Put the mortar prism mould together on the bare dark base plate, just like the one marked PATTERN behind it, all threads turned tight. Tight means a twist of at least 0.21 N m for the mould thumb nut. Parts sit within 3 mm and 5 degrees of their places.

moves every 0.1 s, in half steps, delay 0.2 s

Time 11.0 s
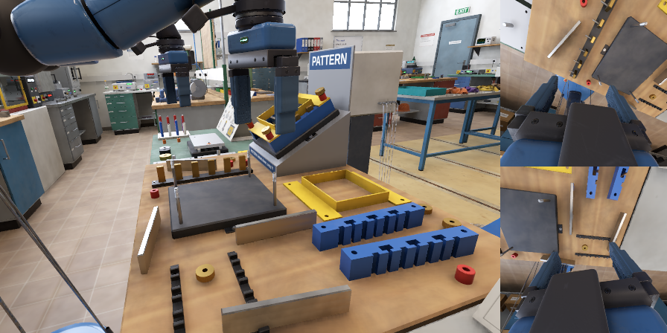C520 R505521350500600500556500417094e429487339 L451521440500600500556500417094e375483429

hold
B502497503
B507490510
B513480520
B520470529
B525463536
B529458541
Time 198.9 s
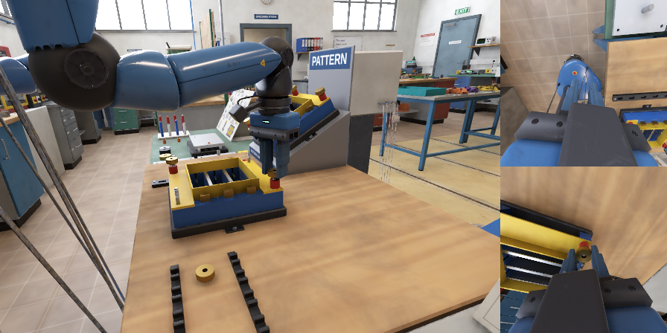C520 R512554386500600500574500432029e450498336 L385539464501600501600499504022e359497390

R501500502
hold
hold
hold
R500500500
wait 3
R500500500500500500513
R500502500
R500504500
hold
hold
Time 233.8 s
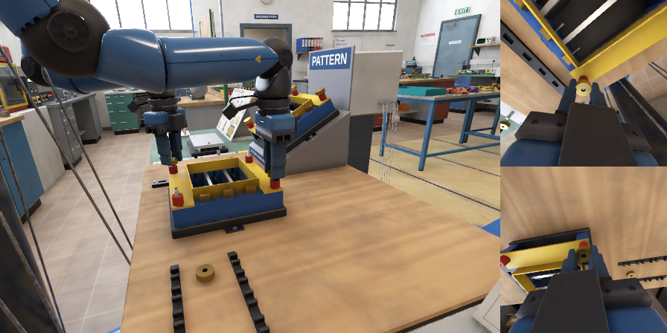C520 R512554386500600500520500402028e445488342 L449554415500600500442500418028e371493434

R500500500500616500500 L500500500502616499500
R502500499502616499500 L500500500502616499500
R502500499502616499500 L500500500499616498500
R502500499502618499500 L500500500499616498500
R500500500502618499500 L500500500500616497500
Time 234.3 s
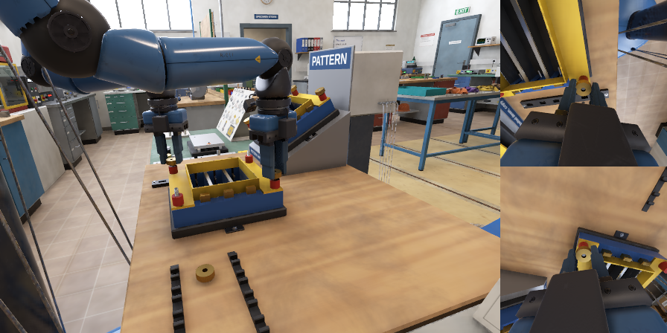C520 R512554386500600500420500440028e445488342 L449554415500600500401500517028e371493434

R500500500502616499500 L500500500500616497500
R500500500502616499500 L500500500502618499500
R500500500500608500500 L500500500500610500500
R500500500500568500500 L500500500500566500500
L500500500500522500500
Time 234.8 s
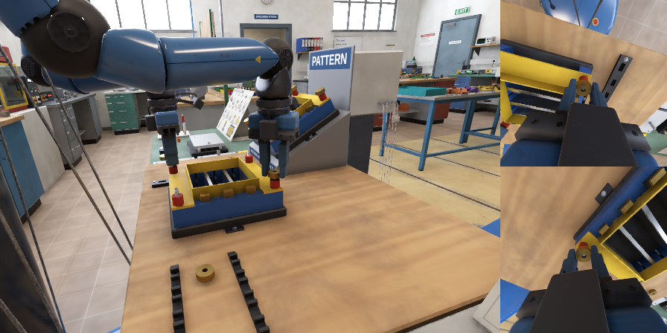C520 R512554386500600500411500546028e445488342 L448555415500600500473500596028e371493434

hold
hold
R500500500500498500510 L500500500500498500510
R500500500500488500509 L500500500500488500508
R500500500499448498500 L500500500500448500500
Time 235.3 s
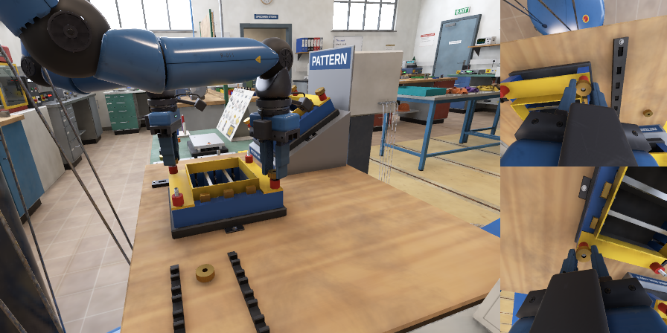C520 R512554386500600500429500570028e445488342 L448555415500600500502500600028e371493434

R500500500499406498500 L500500500500406500500
R500500500500386500500 L500498500500386500500
R500498500500382500500 L500498500500384500500
R500498500500384500500 L500500500500384500500
R499500498498384501500 L500500500498384501500
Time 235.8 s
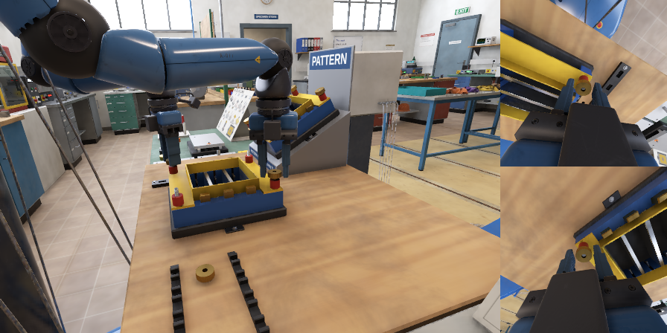C520 R512555386501600500400501505037e445488342 L449554415500600500435500576036e371493434

R500500500498384501500 L500500500498384501500
R500500500500384500500 L500500500500384500500
R500500500500384500500 L500500500500382500500
R499500498500384500500 L500498500500382500500
R500498500500384500500 L500498500498384501500
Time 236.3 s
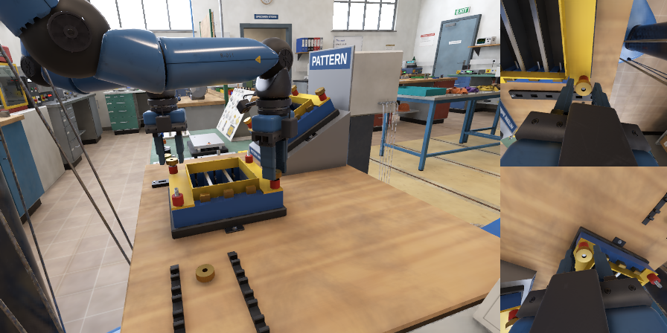C520 R512555386500600500452500412037e445488342 L449555415500600500403500475036e371493434

R500500500500382500500 L499500498498384501500
R500500500499384498500 L499500498498384501500
R500500500499384498500 L500500500500384500500
R500498500498384501500 L500500500501384502500
R500498500498384501500 L500500500498384501500
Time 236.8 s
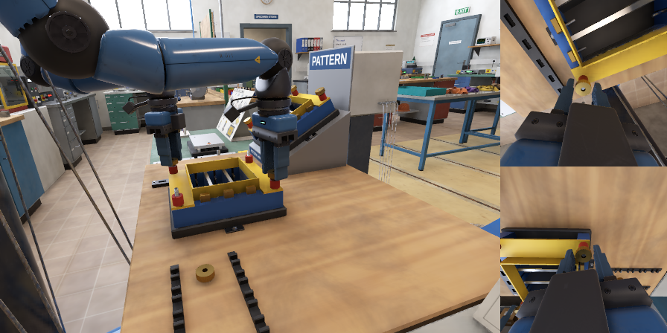C520 R512555386501600500558500419037e445488342 L448555415500600499481499402036e370493434

R500500500500384500500 L500500500498384501500
R500500500500382500500 L500498500500384500500
R500500500499384498500 L500498500500384500500
R500500500499384498500 L500500500498384501500
R499500498500384500500 L500500500498384501500
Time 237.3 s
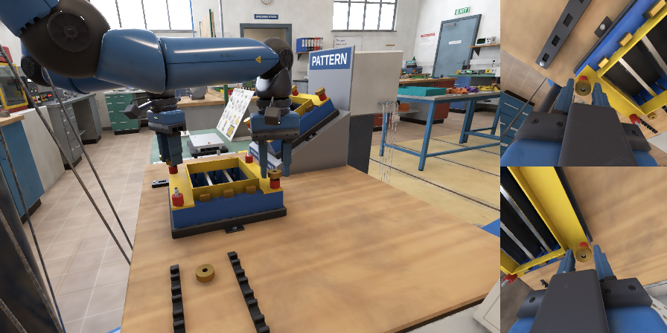C520 R512554386500600500598500518037e445488342 L449554415500600500580500440036e371493434

R500498500498384501500 L500500500500382500500
R500498500498384501500 L497500500500384500500
R500500500500384500500 L497500500500384500500
R499500498500384500500 L500500500498384501500
R499500498500392500500 L502498499498392501500
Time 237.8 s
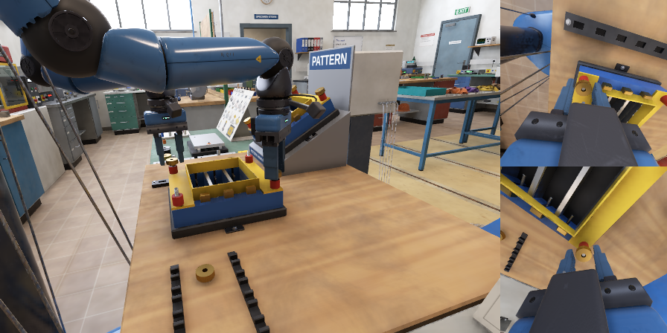C520 R512554386500600500527500596037e446488342 L448555415500600500589500546036e370493434

R500500500500432500500 L500498500500432500500
L500500500
hold
R500498500500500500500 L500500500500500500500
hold
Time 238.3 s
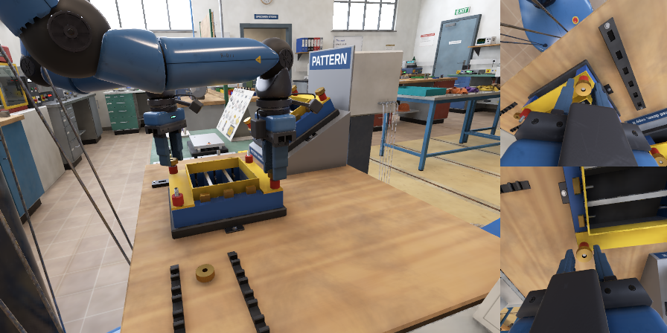C520 R512555386500600500465500594037e445488342 L448555415500600499544500590036e370493434

R500500500500500500463 L500500500500500500463
R500500500500502500500 L500498500500502500500
R500500500500512500500 L500498500500512500500
R500500500500552500500 L500500500500552500500
R498500501500594500500 L500500500500596500500
R499500498500614500500 L500500500502614499500
R500500500502616499500 L500500500502616499500
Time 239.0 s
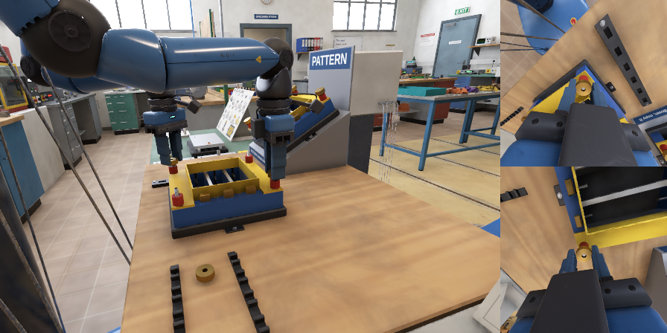C520 R512555386500600500482500598029e446488342 L449554415500600499559500581029e371493434

R500500500500616500500 L500500500500616500500
R500500500500616500500 L500500500500616500500
R500500500502616499500 L500500500500616500500
R500500500500618500500 L500500500499616498500
R500500500500618500500 L500500500499616498500
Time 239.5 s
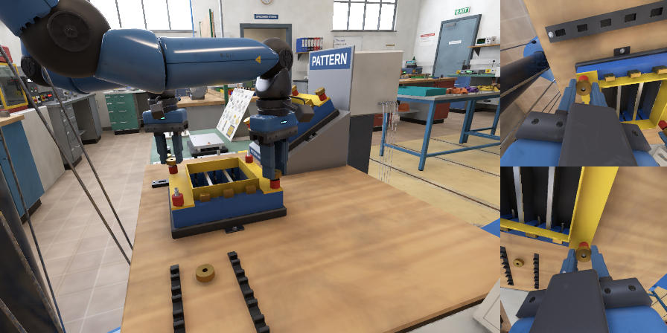C520 R512555386500600500580500560029e445488342 L449554415500600500599500483028e371493434

R500500500502616499500 L500500500502618499500
R500500500502616499500 L500500500502618499500
R500500500500616500500 L500500500500616500500
R500500500500616500500 L500500500500616500500
R500500500500618500500 L500500500500616500500
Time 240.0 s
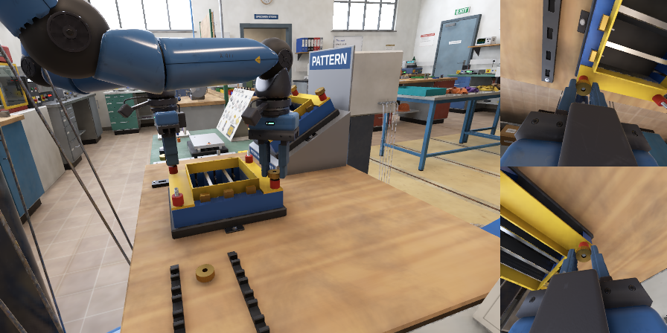C520 R512555386500600500589500454029e445488342 L449555415500600500527500404028e371493434

R500500500500616500500 L500500500500616500500
R502500499502616499500 L500500500499618498500
R502500499502618499500 L500500500499618498500
R502500499502616499500 L500500500502616499500
R502500499502616499500 L500500500502616499500
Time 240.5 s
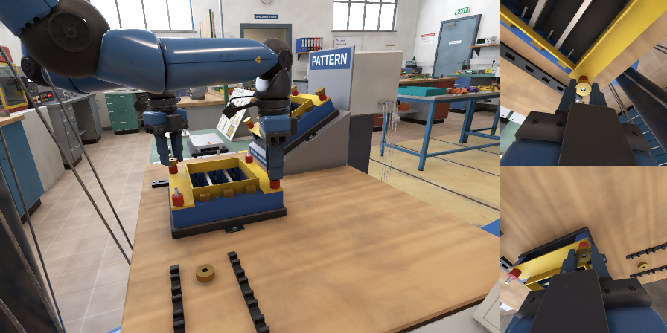C520 R512555386500600500497500400029e445488342 L449555415500600499425499434028e371493434

R502500499502618499500 L500500500502616499500
R502500499502616499500 L500500500500616497500
R502500499502616499500 L500500500500616497500
R502500499502616499500 L500500500499616498500
R500500497500616500500 L500500500499616498500
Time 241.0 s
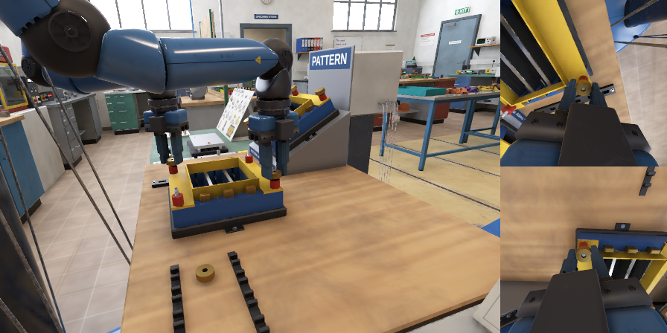C520 R512555386500600500409500459029e446488342 L449555415500600500408500538028e371493434

R500500497500618500500 L500500500500616497500
R500500497500610500500 L500500500500608497500
R499500498500566500500 L500500500500568500500
R499500498500522500500
hold
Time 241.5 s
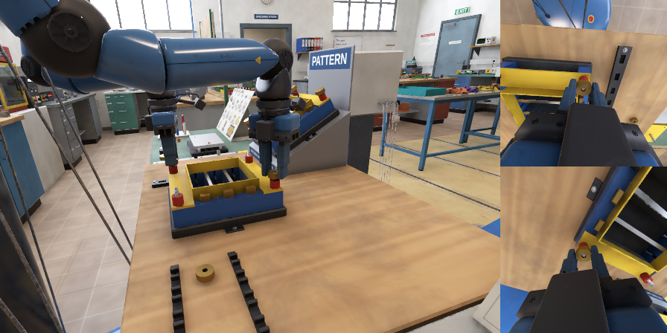C520 R512555386500600500422500563029e445488342 L449555415501600500491501600028e370493434

L500500500500500500500
R499500498500498500510 L500500500500500500510
R499500498500498500508 L500500500500498500509
R499500498500488500500 L500500500500488500500
R499500498500446500500 L500500500500448500500
R499500498500404500500 L500500500500406500500
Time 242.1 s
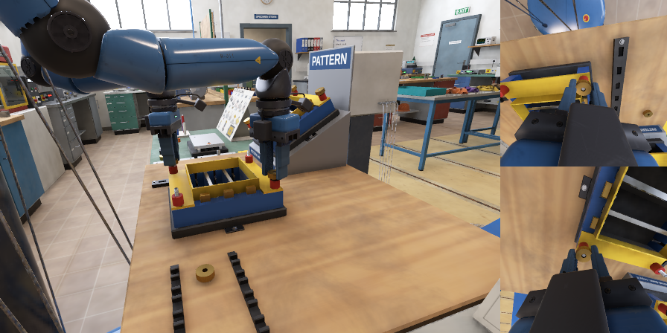C520 R512555386500600500428500570029e445488342 L449555415500600500501500600028e371493434

R500498500499386498500 L500500500498388501500
R501498502499384498500 L500500500498384501500
R501500502498384501500 L500500500500382500500
R500500500498384501500 L500500500500384500500
R500500500500384500500 L500500500498384501500
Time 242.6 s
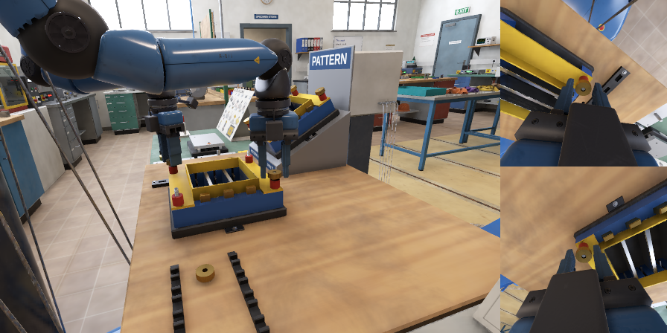C520 R512555386501600500400501493037e445488342 L449555415500600499427501568037e371493434

R499500498500384500500 L500500500498384501500
R499498498500384500500 L500500500501384502500
R500498500498382501500 L500500500501384502500
R500500500498384501500 L499498498498384501500
R500500500500384500500 L500498500498384501500
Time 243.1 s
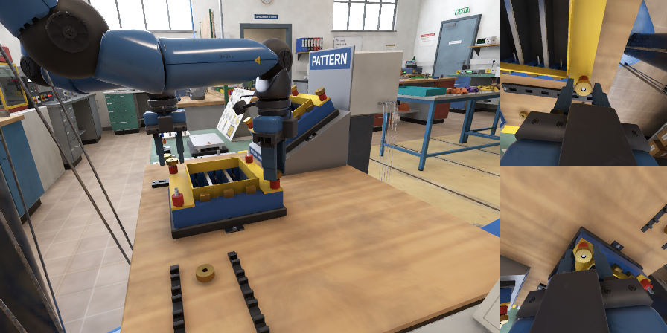C520 R512555386501600500462500407037e445488342 L449555415500600500407500464037e371493434

R500500500500384500500 L500500500500384500500
R500500500500384500500 L500500500500384500500
R500500500500384500500 L497500500498384501500
R500500500499384498500 L500500500498382501500
R500498500499384498500 L500500500500384500500
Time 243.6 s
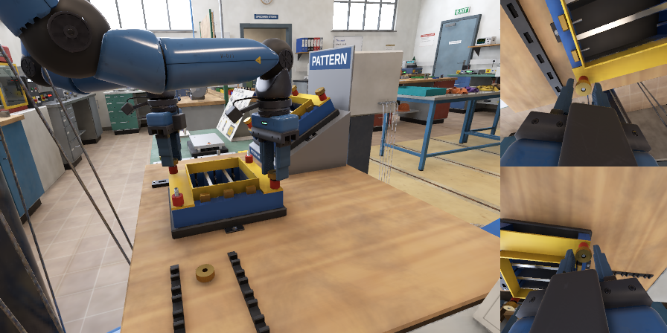C520 R512555386500600500567500426037e445488342 L449555415500600500492500400037e371493434

R500498500498384501500 L500500500500384500500
R500500500498384501500 L500498500498384501500
R500500500500382500500 L500498500498384501500
R497500500500382500500 L500500500500384500500
R499500498500384500500 L500500500500384500500
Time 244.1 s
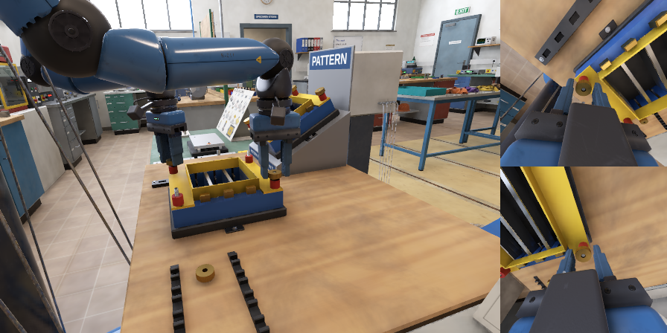C520 R512555386500600500596500528037e446488342 L448555415500600499586499450037e370493434

R500500500500384500500 L499500498498384501500
R500498500499384498500 L499500498498384501500
R500498500499384498500 L500500500501384502500
R500500500500392500500 L500500500501392502500
R500500500500434500500 L500498500500434500500
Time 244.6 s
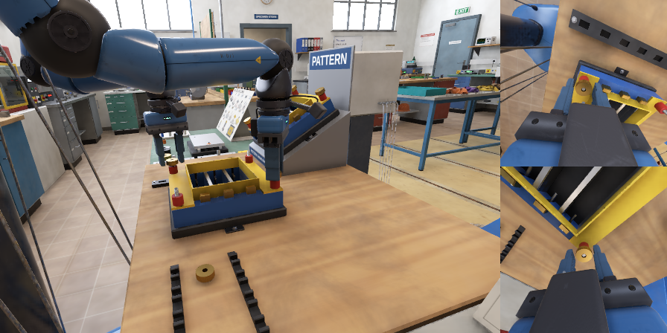C520 R512555386501600500516500599037e445488342 L448555415500600499583500556037e370493434

R500500500500478500500 L500498500500478500500
L500500500500496500500
hold
R500500500500500500463 L500500500500500500463
R500500500500502500500 L500500500500502500500
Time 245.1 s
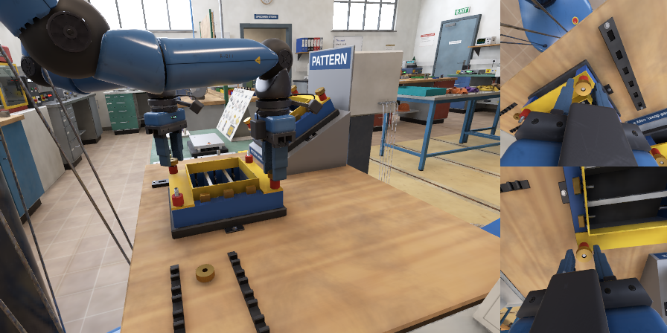C520 R512555386501600500464500593037e445488342 L449555415500600500544500590037e371493434

R500498500500512500500 L500500500500512500500
R500498500500552500500 L500500500500554500500
R500498500500596500500 L500500500500596500500
R500498500500614500500 L500500500500612497500
R500498500500616500500 L500500500500616497500
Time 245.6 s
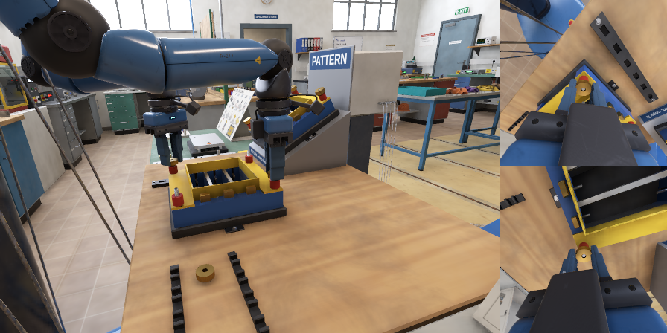C520 R512555386501600500492500600029e445488342 L449555415500600500568501574028e371493434

R500498500502616499500 L500500500502616499500
R500498500502616499500 L500500500502616499500
R500498500502616499500 L500500500500616497500
R500498500502616499500 L500500500499616498500
R500498500502618499500 L500500500500618500500
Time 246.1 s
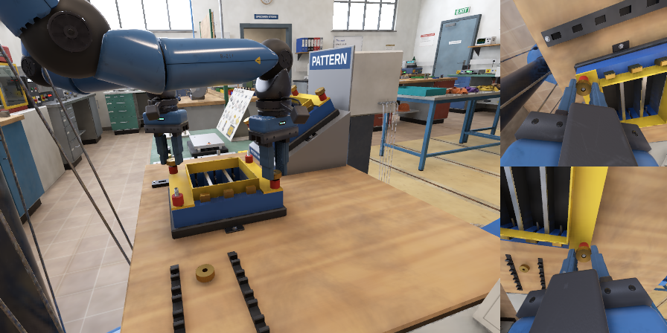C520 R512555386501600500586500551029e445488342 L449555415500600500596500472028e371493434

R500498500500618500500 L500500500500618497500
R500500500500616500500 L500500500500616497500
R500500500502616499500 L500500500500616500500
R500500500502616499500 L500500500500616500500
R500500500500616500500 L500500500500616500500
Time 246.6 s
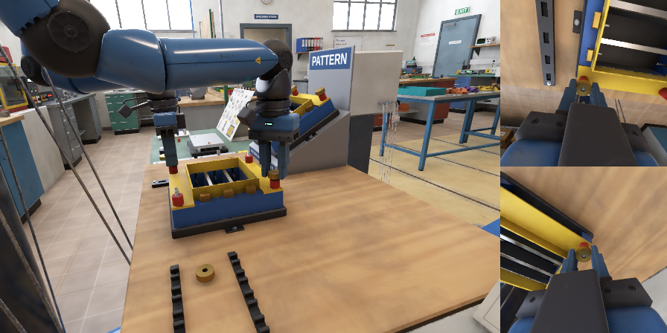C520 R512555386500600500583499444029e445488342 L448555415500600500516500401028e371493434

R500500500501616502500 L500500500500616500500
R500500500502618499500 L500500500500616497500
R500500500502618499500 L500500500500618497500
R500500500502616499500 L500500500502618499500
R502500499503616500500 L500500500502616499500
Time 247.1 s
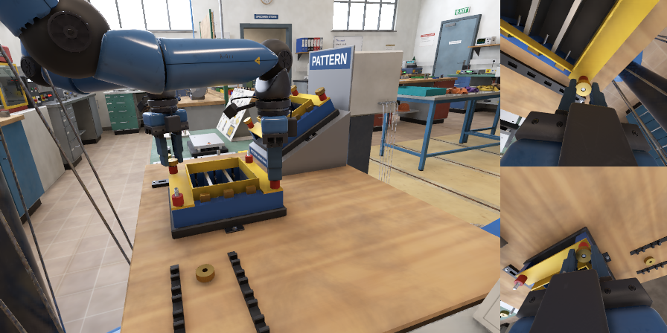C520 R512555386501600500486500401029e445488342 L448555415500600499418500442028e371493434

R502500499503616500500 L500500500502616499500
R502500499502616499500 L500500500500616497500
R500500500499618498500 L500500500500616497500
R500500500500618500500 L500500500500616497500
R500500500502616499500 L500500500499618498500
